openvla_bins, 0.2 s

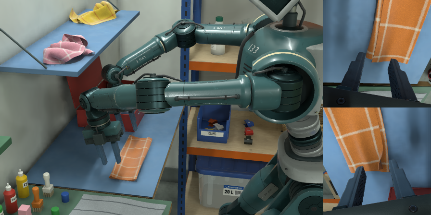R -117 73 1598, 24 90 37, -96 15 25, 36. L -157 163 1400, 23 90 37, 96 -14 -26, 36. Base. Camera 799, 0 -91 -42

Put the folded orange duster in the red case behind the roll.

126 137 132 128 128 129 72 128 138 132 128 128 128 76 128 128 128
